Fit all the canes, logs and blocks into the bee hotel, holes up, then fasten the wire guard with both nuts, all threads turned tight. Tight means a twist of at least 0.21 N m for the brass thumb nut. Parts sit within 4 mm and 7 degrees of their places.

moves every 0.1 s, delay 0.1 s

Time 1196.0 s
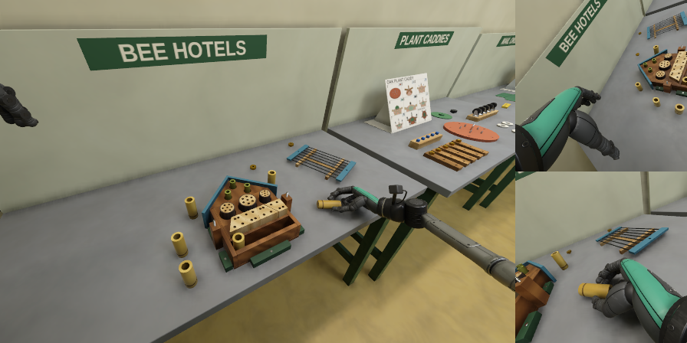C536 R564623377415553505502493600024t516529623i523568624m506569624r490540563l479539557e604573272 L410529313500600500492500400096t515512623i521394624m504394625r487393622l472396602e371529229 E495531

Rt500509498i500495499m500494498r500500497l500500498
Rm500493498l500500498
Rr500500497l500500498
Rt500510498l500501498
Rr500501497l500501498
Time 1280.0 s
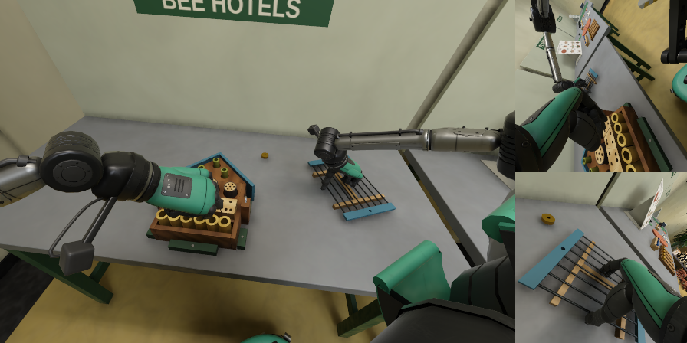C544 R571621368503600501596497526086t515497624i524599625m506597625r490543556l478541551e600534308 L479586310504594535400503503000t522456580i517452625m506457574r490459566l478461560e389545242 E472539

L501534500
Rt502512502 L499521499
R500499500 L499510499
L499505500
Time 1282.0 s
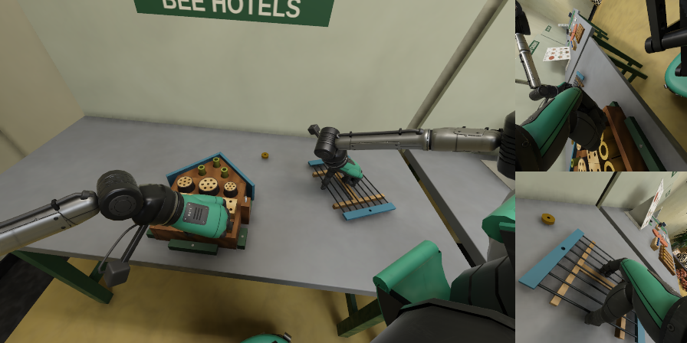C544 R571621368503600501596497526086t515497624i524599625m506597625r490543556l478541551e600534308 L481603311504593537401500510000t522456580i517452625m506457574r490459566l478461560e392552243 E472539

L501503505
L501500505
L501499503
L500499502
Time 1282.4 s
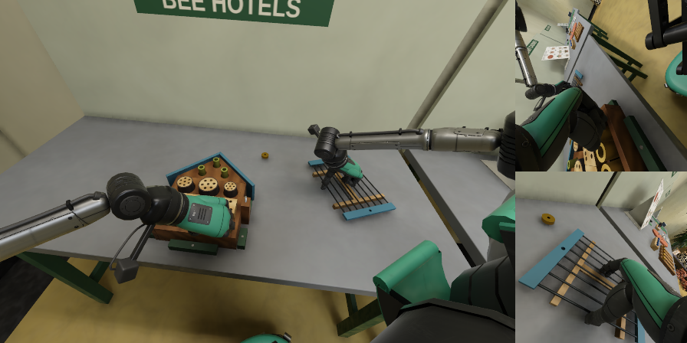C544 R571621368503600501596497526086t515497624i524599625m506597625r490543556l478541551e600534308 L482606313504593537401500510000t522456580i517452625m506457574r490459566l478461560e394554245 E472539

hold
L501500500
L502500499
L503500499
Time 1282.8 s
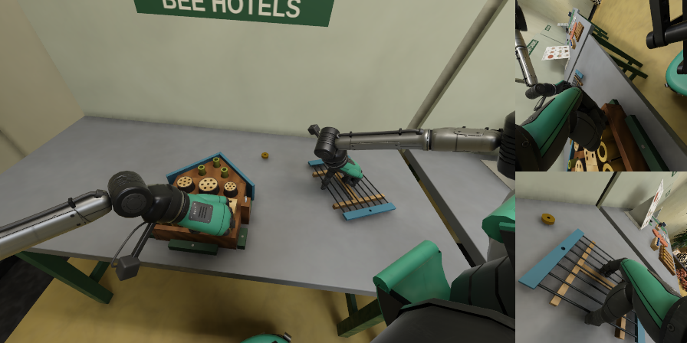C544 R571621368503600501596497526086t515497624i524599625m506597625r490543556l478541551e600534308 L482605314504593537401500510000t522456580i517452625m506457574r490459566l478461560e394554245 E472539

L504499499
L504499499
L504500499
L504500499
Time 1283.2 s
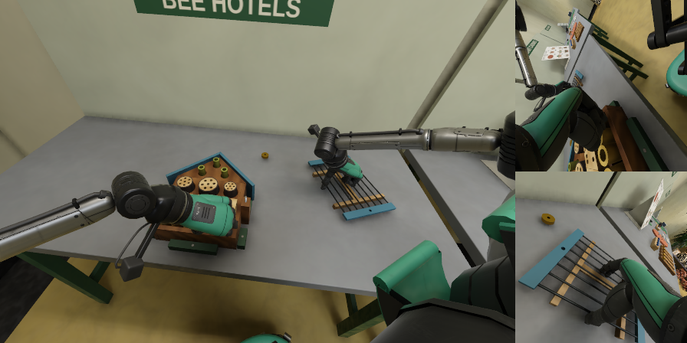C544 R571621368503600501596497526086t515497624i524599625m506597625r490543556l478541551e600534308 L484605313504593537401500510000t522456580i517452625m506457574r490459566l478461560e395554246 E472539

Rt501512502i499493501 L504500500
hold
L501499499
L499499496
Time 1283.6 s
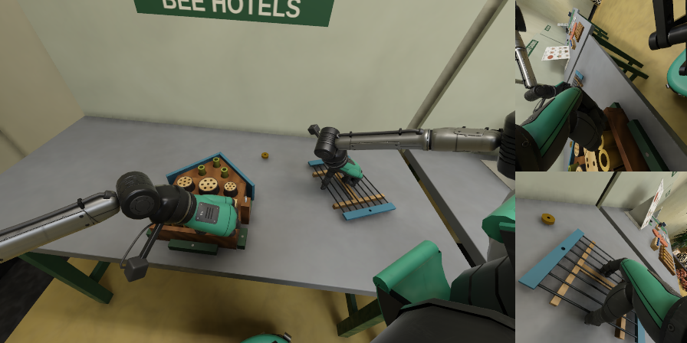C544 R571621368503600501596497526087t515496624i523599625m506597625r490543556l478541551e600534308 L485606313504593537401500511000t522456580i517452625m506457574r490459566l478461560e396554247 E472539

L499498494
L499494492
L499489491
L499489493
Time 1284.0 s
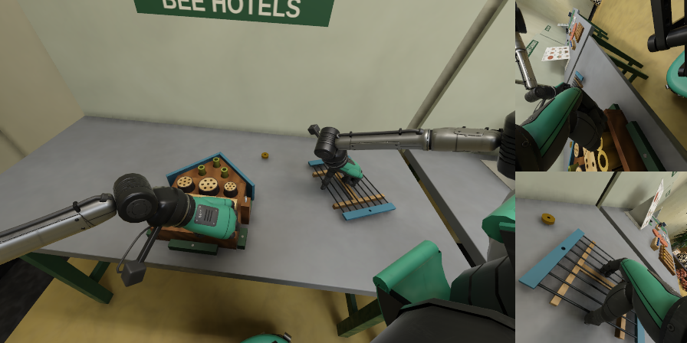C544 R571621368503600501596497526087t515496625i523599625m506597625r490543556l478541551e600534308 L485605311504593537401500510000t522456580i517452625m506457574r490459566l478461560e395554246 E472539

L500492495
L500496497
hold
hold
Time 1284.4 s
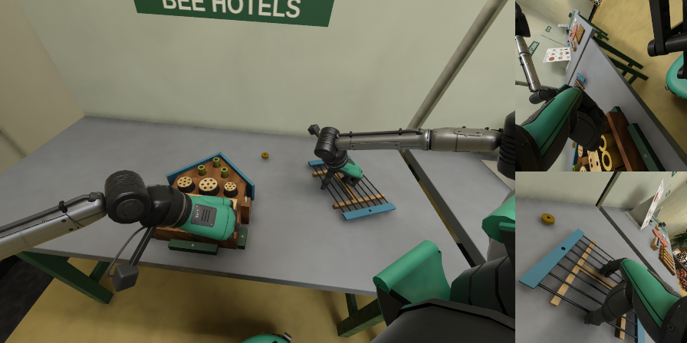C544 R571621368503600501596497526087t515496625i523599625m506597625r490543556l478541551e600534308 L485601309504593537401500510000t522456580i517452625m506457574r490459566l478461560e393552245 E472539

hold
L500492498
L500482497
L499466495e496482501
L498455493500499500500e494477500
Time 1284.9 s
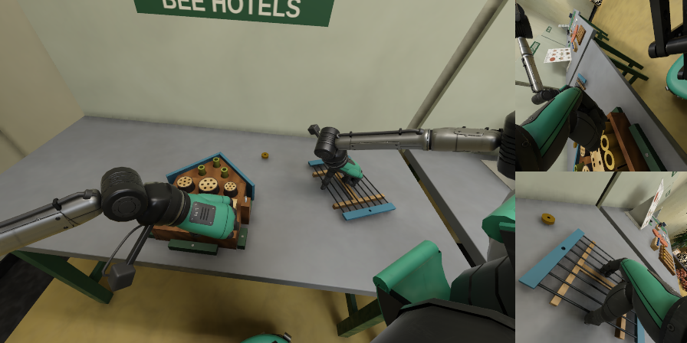C544 R571621368503600501596497526087t515496625i523599625m506597625r490543556l478541551e600534308 L485598309504593537401500510000t522456580i517452625m506457574r490459566l478461560e393551244 E472539

L491449491499496499500e489476492
L483452488497491497500e484479482
L468463485496485494500
L457477484495480493500
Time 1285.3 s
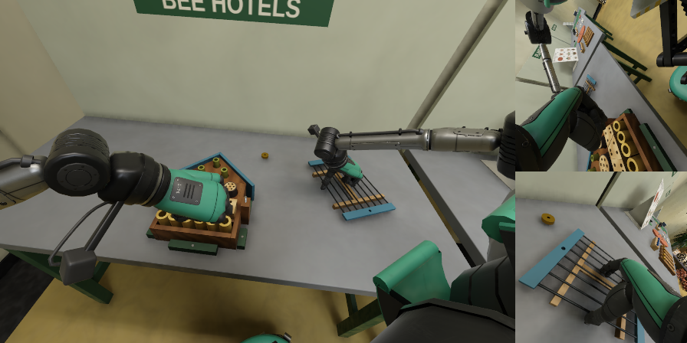C544 R571621368502600501596497526087t515496625i523599625m506597625r490543556l478541551e600534308 L481579305503593536400502504000t522456580i517452625m506457574r490459566l478461560e388542241 E472539

L451487484494477492500
L453490485494476493500
Rt499513501i500493501 L455492485494476493500
L458492486494476494500
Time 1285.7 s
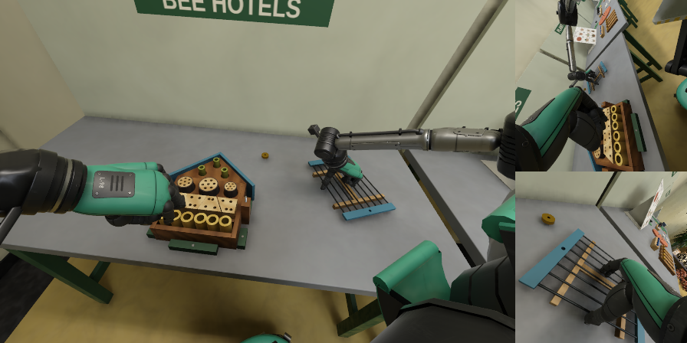C544 R571621368503600501596497526087t515496625i523599625m506597625r490543556l478541551e600534309 L463572299503595530404512474000t522456580i517452625m506457574r490459566l478461560e380539220 E472539

L459493487494476494500
L460492487495476495500
L460492487495476495500
L460492487494476495500
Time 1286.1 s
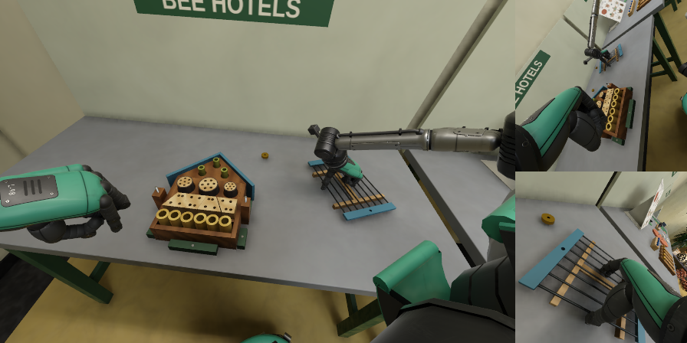C544 R571621368502600501596497526086t514497624i524599625m506597625r490543556l478541551e600534308 L446569293502597524420516442000t522456580i517452625m506457574r490459566l478461560e378537200 E472539

L461492488494476496500
L461492488495476496500
Rt501512501 L461492488495476497500
L460492487494475497500
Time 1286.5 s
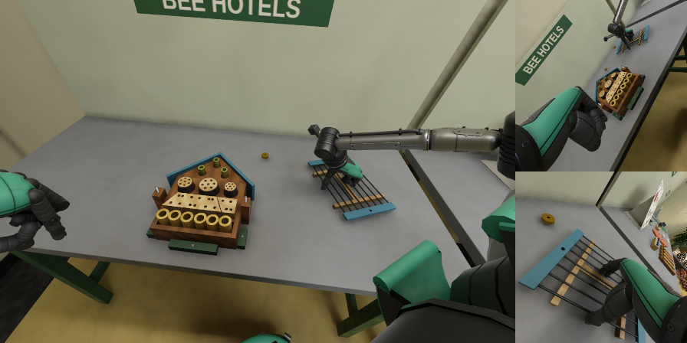C544 R571621368502600501596497526086t514497624i524598625m506597625r490543556l478541551e600534308 L430566288502599517446515417000t522456580i517452625m506457574r490459566l478461560e380533184 E472539

L460492487494475498500
L459492487495475498500
L458492486495475498500
L457492485495475499500
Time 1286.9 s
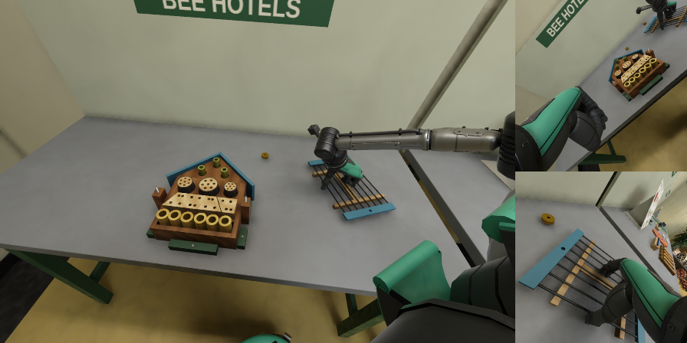C544 R571621368503600501596497526086t515497624i524598625m506597625r490543556l478541551e600534308 L414563283501599510478510403000t522456580i517452625m506457574r490459566l478461560e384530174 E472539

L454491485495476499500
L453491485495476500500
L456492486495479500500e502501494
L462493487496483500500e502502496
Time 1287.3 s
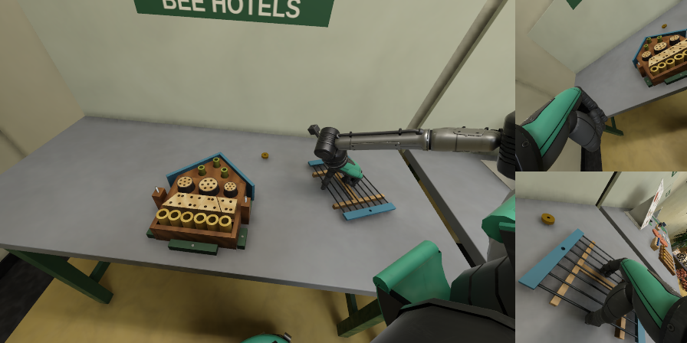C544 R571621368503600501596497526086t515497624i524598625m506597625r490543556l478541551e600534308 L395560277501600504513503401000t522456580i517452625m506457574r490459566l478461560e387529168 E472539

Rt502512502 L472494491498489501500
L483496494499493501500
L493498497
hold
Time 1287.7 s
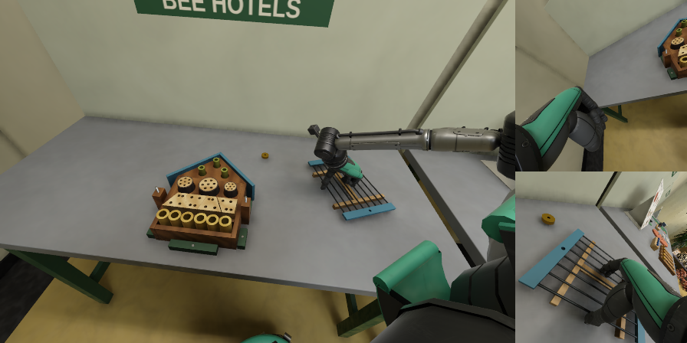C544 R571621368503600501596497526086t516496624i524598625m506597625r490543556l478541551e600534309 L383557273501600500531500405000t522456580i517452625m506457574r490459566l478461560e388529166 E472539

hold
L500500500
Rt499513501
R500497500
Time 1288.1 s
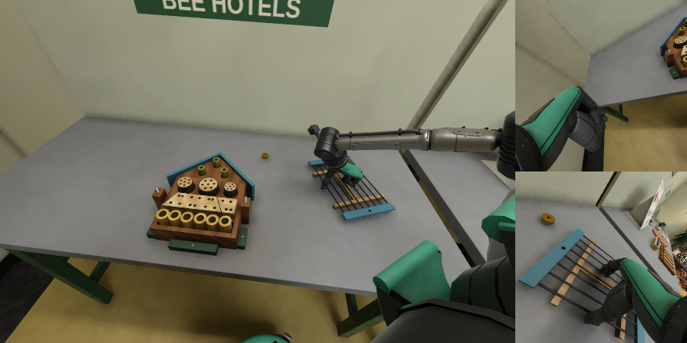C544 R571621368503600501596497526086t516496624i524599625m506597625r490543556l478541551e600534308 L383557272500600500532500405000t522456580i517452625m506457574r490459566l478461560e388529166 E472539

R500495500
R500492500
R500488499
R500479499
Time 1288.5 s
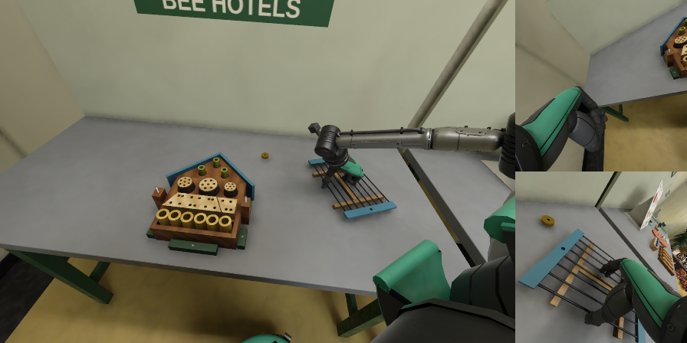C544 R571619368503600501596497526086t515497624i524599625m506597625r490543556l478541551e600534308 L382557272500600500532500405000t522456580i517452625m506457574r490459566l478461560e388529166 E472539

R500470500
R500462500
R500459499
R497458498500499499500
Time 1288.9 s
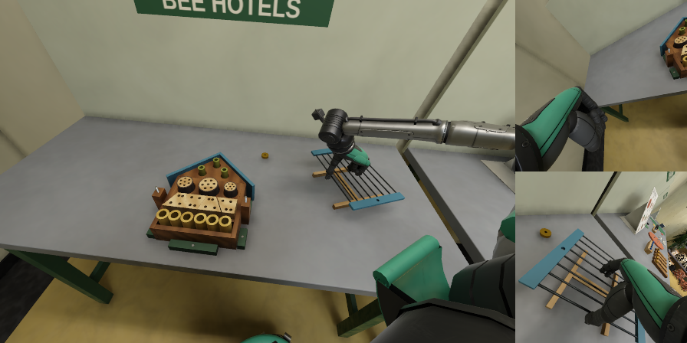C544 R571607368502600501596497526086t515497624i524599625m506597625r490543556l478541551e603533305 L383557272500600500532500405000t522456580i517452625m506457574r490459566l478461560e388529166 E472539

R492461497500497499500
R480469493500494500500
R470478489500492500500
R463487486500490500500
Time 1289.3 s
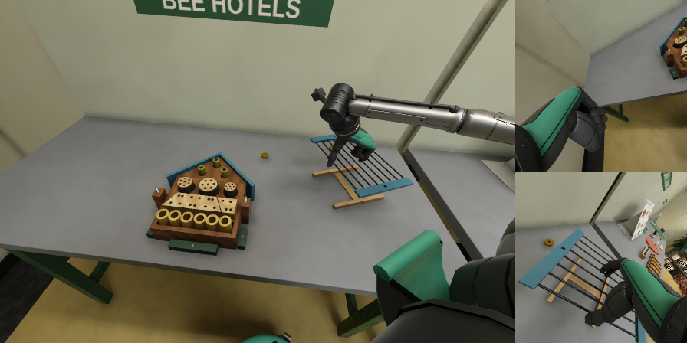C544 R566593366502600501595497532086t515497624i524599625m506597625r490543556l478541551e605532303 L382557272500600500532500405000t522456580i517452625m506457574r490459566l478461560e388529166 E472539

R461494485500489499500
R460498485500488500500
R460499485499487500500
R461500485499487500500e485493515
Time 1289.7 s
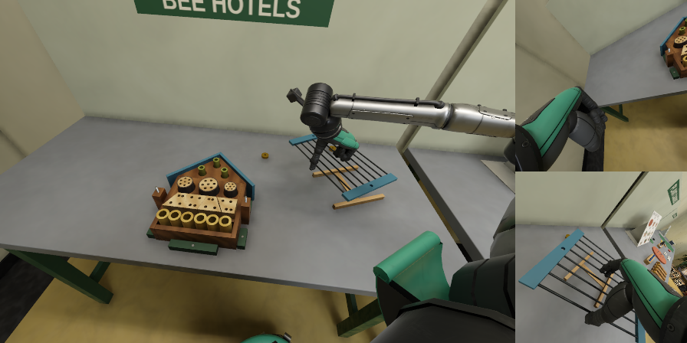C544 R550590360502600502589497546086t515497624i524599625m506597625r490543556l478541551e601531307 L383557272500600500532500405000t522456580i517452625m506457574r490459566l478461560e388529166 E472539

R461499486500486500500
R460499486500486500500
R460499485500486500500
R460499485500485500500
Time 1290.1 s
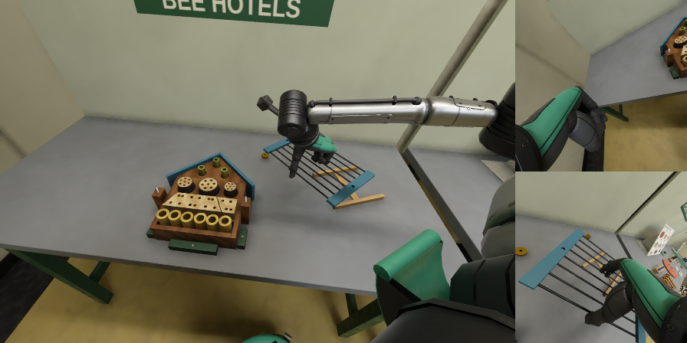C544 R534590354503600502578497563086t515497624i524599625m506597625r490543556l478541551e594528313 L383557272500600500532500405000t522456580i517452625m506457574r490459566l478461560e388529166 E472539

R461499485500485501500e478494514
R461499485500485501500e476493514
R461499485500485500500t501512502i499492502e475494514
R461500485500485500500e472497514
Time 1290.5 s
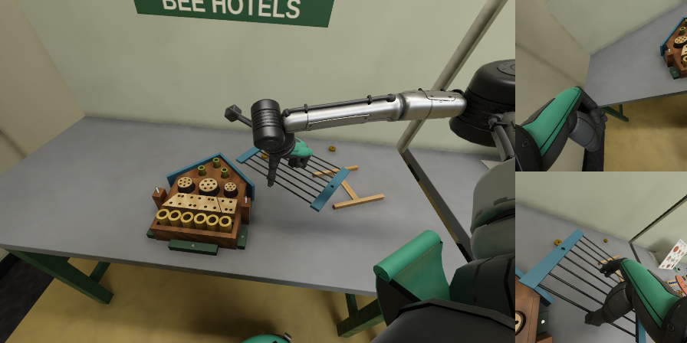C544 R518590348502600503563497578086t515497624i524599625m506597625r490543556l478541551e585526319 L383557272500600500532500405000t522456580i517452625m506457574r490459566l478461560e388529166 E472539

R460498485500485500500e472495513 Le499500501
R461499485500486500500e471497512
R460497485500486501500e471495510 L500497500500500500500
R462501484500486500500e468497509
